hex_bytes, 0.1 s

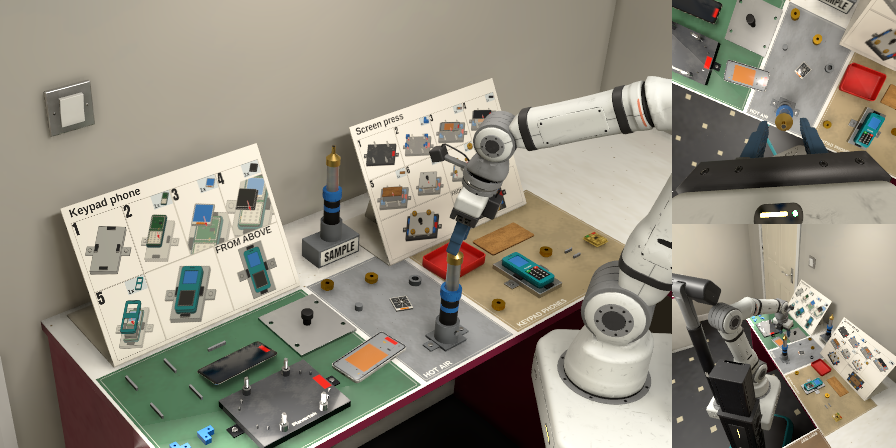R 246 995 1508, -20 98 8, 39 0 92, 45. Base. Camera 1223, 2 54 84, 100 -3 0

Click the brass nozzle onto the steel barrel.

803802739800800800448800800800
